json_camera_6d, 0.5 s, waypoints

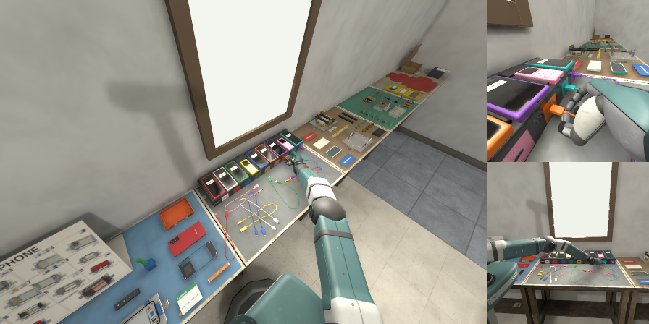R 294 -8 1061, -43 7 90, 77 -49 40, 0, tips 17 36 106, 18 58 107, 6 44 74. Base. Head 52 50. Camera 826, 0 -64 -77
{"arm": {"position": [0.294, -0.008, 1.061], "rotation": [-0.468, -0.870, -0.157, 0.775, -0.489, 0.400], "gripper": 0.000, "thumb": [0.017, 0.036, 0.106], "index": [0.018, 0.058, 0.107], "middle": [0.006, 0.044, 0.074]}, "base": [0.000, 0.000, 0.000], "head": [0.908, 0.873]}

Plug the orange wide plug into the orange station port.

{"arm": {"position": [0.286, -0.014, 1.065], "rotation": [-0.472, -0.865, -0.169, 0.772, -0.498, 0.395], "gripper": 0.002, "thumb": [0.018, 0.035, 0.107], "index": [0.017, 0.061, 0.110], "middle": [0.007, 0.044, 0.074]}, "base": [0.000, 0.000, -0.003], "head": [0.908, 0.873]}
